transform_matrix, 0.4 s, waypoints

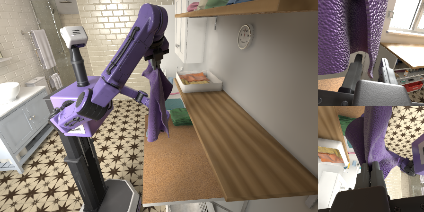R 495 -149 1478, -8 60 -80, -89 -41 -22, 7. L 447 -114 1087, -23 -97 4, -97 23 0, 32. Base. Camera 597 -817 1647, -12 87 -47, 99 12 -3
right matrix: 0.459 -0.885 -0.076 0.495 -0.688 -0.408 0.600 -0.149 -0.562 -0.223 -0.797 1.478; gripper: 0.007
left matrix: 0.014 -0.973 -0.231 0.447 0.037 0.231 -0.972 -0.114 0.999 0.005 0.039 1.087; gripper: 0.032
base: 0.000 0.000 0.000

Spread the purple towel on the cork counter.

right matrix: 0.457 -0.886 -0.074 0.494 -0.689 -0.406 0.601 -0.150 -0.562 -0.223 -0.796 1.478; gripper: 0.006
left matrix: 0.013 -0.973 -0.230 0.447 0.037 0.231 -0.972 -0.117 0.999 0.005 0.039 1.087; gripper: 0.016
